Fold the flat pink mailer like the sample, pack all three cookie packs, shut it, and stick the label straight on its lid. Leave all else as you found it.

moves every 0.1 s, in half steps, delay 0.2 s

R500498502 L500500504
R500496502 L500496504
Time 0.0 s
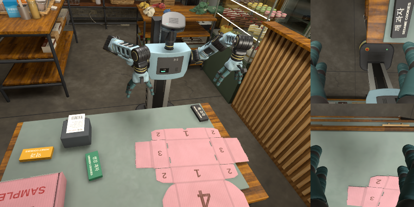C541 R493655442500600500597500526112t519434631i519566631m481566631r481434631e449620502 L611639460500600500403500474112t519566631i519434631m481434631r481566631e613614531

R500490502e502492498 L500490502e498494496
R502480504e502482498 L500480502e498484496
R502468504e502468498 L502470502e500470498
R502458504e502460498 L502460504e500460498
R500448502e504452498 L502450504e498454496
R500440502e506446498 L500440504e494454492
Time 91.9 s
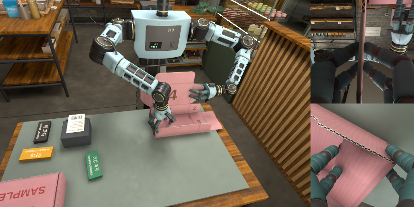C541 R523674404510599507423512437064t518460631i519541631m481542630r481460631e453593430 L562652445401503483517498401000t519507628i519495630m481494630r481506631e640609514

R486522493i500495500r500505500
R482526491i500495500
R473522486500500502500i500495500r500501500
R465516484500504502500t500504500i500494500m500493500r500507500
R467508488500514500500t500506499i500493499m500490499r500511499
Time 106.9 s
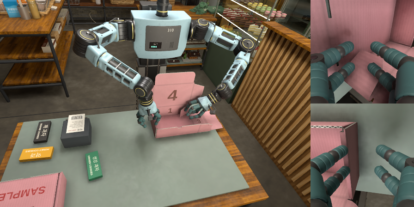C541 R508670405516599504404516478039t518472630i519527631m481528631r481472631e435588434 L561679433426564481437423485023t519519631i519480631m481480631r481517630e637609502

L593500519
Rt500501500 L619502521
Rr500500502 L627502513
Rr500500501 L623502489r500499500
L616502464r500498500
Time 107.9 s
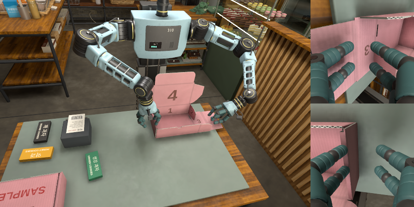C541 R508670405516599503404516478039t519472631i519527631m481528631r481471632e435588434 L598680425425564481438423485023t519519631i519480631m481480631r481519632e638610505

Rr500501500 L490496397
L454498435
L429500476
L422500528
L426498566
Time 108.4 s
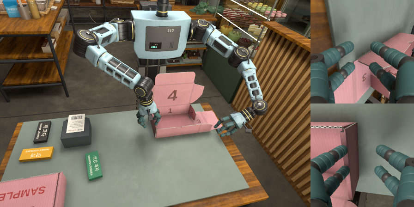C541 R508670405516599503404516477040t518472631i519527631m481528631r481472631e435588435 L598680405425564481438423485023t519519631i519480631m481480631r481519632e625615484

L427498584
L420498578
L409500553r500501500e517486525
L398500524
L398500498
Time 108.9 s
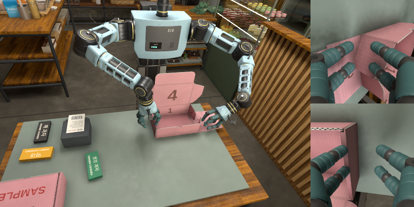C541 R508670405516599503404516478039t518472631i519527631m481528631r481472631e435588435 L582680417426565480437424485023t519519631i519480631m481480631r481518631e634612495

L401500484r500501500
Rt500501501 L427500484
L465498490t500502500
Rr500500501 L524498505t500502500
L577500518
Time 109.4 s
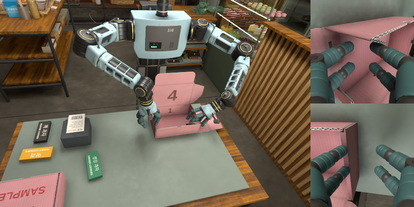C541 R508670405516599503404516478039t518472631i519527631m481528631r481472631e435588434 L563680417426564481437423485022t519518631i519480631m481480631r481519631e631611491

L611500526
Rt501502500 L616502531
L595500523
L565500518t500499500
L536500508
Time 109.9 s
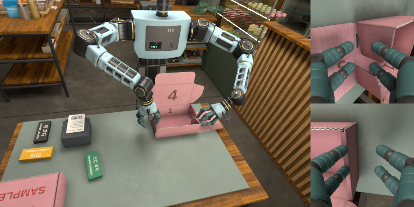C541 R508670405516599503404516478039t519472631i519527631m481528631r481472631e435588435 L580679421426564481438423485023t518520631i519480631m481480631r481519631e635611498

hold
hold
hold
hold
L516500505
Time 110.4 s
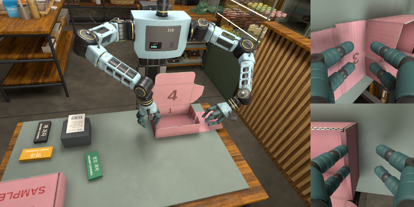C541 R508670405516599503404516477039t519472631i519527631m481528631r481472631e435588434 L587679423426564481438423485023t518519631i519480631m481480631r481519631e637611502

Rt500501500 L536502508
L558502499e500498496
L569502480
L565500444
L551500413
Rr500500501 L522498397
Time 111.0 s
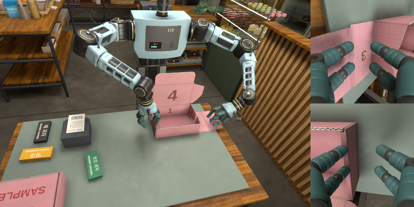C541 R508670405516599503404516478039t519472631i519527631m481528631r481472631e435588434 L595680423426564481438423485023t518519631i519480631m481480631r481519631e637610502

L492498401
L456498435
L429500474
L422500526
L426500566e551478561
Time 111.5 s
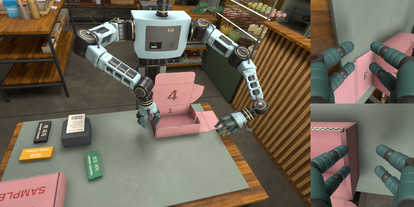C541 R508670405516599503404516477039t518472631i519527631m481528631r481472631e435588434 L600680405425564482438423485022t518519631i519480631m481480631r481519631e625615484

L429498584e552474567
Rt501501500 L421498580
L409498555
L400500528
L398500502
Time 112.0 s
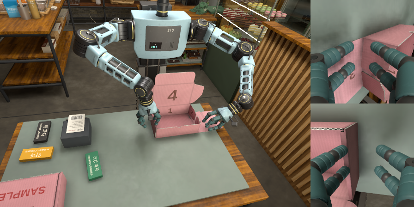C541 R508670405516599503404516478039t519472631i519527631m481528631r481472631e435588434 L584679415426565480437424485022t518519631i519480631m481480631r481519631e633611494

L403500487
L427500484
L463500490
L522500505t500502500
L575500518
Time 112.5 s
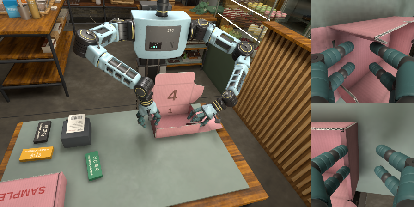C541 R508670405516599503404516478039t519472631i519527631m481528631r481472631e435588434 L564680417426564481437424485021t518518631i519480631m481480631r481519631e631611491

Rr500501502 L611500526
L616500531e525492547
Rt500501501 L595500525
L567500518t500499500
L536500508
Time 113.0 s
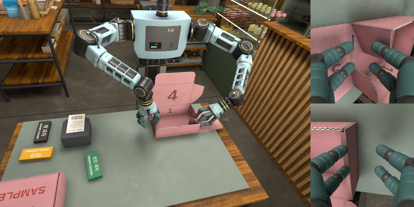C541 R508670405516599503404516478039t519472631i519527631m481528631r481472631e435588434 L578679421426564481437423485023t518520631i519480631m481480631r481519631e635611498

hold
hold
hold
hold
Rt499501500r500500501 L518500505
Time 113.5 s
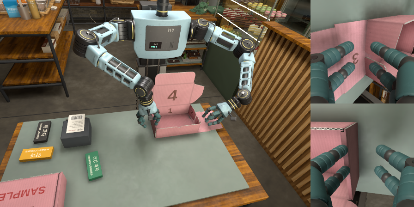C541 R508670405516599503404516478039t519472631i519527631m481528631r481472631e435588434 L587679423426564481438423486022t518519631i519480631m481480631r481519631e637610501

L538502508
L558502499
L567502482
L565500446
Rt500501500 L553500415
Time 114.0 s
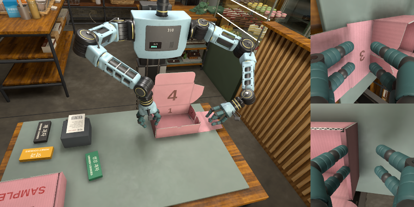C541 R508670405516599503404516478039t518472631i519527631m481528631r481472631e435588434 L594680423426564481438423485022t518519631i519480631m481480631r481519631e637610502

Rr500500501 L524498397
L494498401
L456498433
L429498472
L423498524e528482528
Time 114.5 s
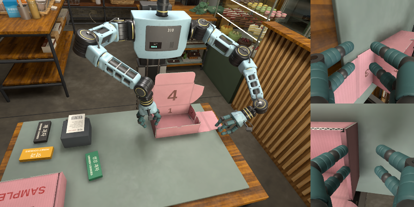C541 R508670405516599503404516478039t519472631i519527631m481528631r481472631e435588434 L601680406425564482438423486022t518519631i519480631m481480631r481519631e627614487

Rt500501500 L428498564
R496518502500500506500 L429498584
L421500582
Rr500500501 L409498555
L398500526
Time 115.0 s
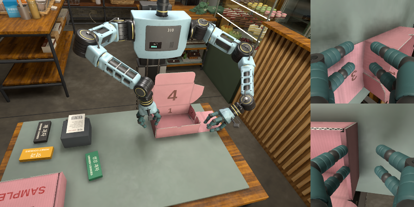C541 R508670405516599503404516477039t519472631i519527631m481528631r481472631e435588434 L586680414426565481437424485022t518519631i519480631m481480631r481519631e632612492

L396500500
L403500487e478498459
L429498484500502500500e480496463
L465498490t500502501e489500481
L522500505e507502514
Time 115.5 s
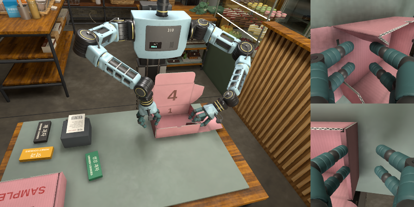C541 R508670405516599503404516477039t519472631i519527631m481528631r481472631e435588434 L566680418426564481437423485021t518518631i519480631m481480631r481519631e632611493

L573500518e522496539
L609502528
L616500531
L597500525
L567500518
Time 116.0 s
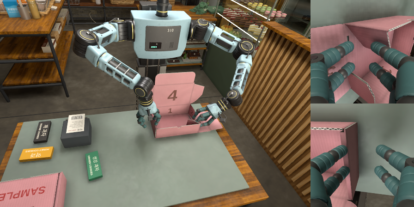C541 R508670405516599503404516477040t519472631i519527631m481528631r481472631e435588434 L575679420426564481437423486023t518520631i519480631m481480631r481519631e634610495

L536500508
Rt500501501 L516500503
L504500500t500499500
hold
hold
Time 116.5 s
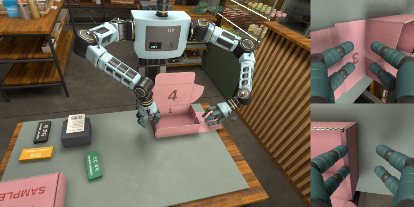C541 R508670405516599503404516477039t519472631i519527631m481528631r481472631e435588434 L587679423426564481437423486023t518520631i519480631m481480631r481519631e637610501

R496500500 L504498502500500498500t500506500i500495500m500495500r500506500
R494480500r500501501 L512494507500500494500t500512500i500489500m500489500r500512500
R492448502506508500500 L523488513503500490500
R488422505514518495500r500501500 L531484518503500486500r500507500
R481408515527532487500r500500499 L535480524503500484500
R475406519537544482500t500499499 L537480524503500482500
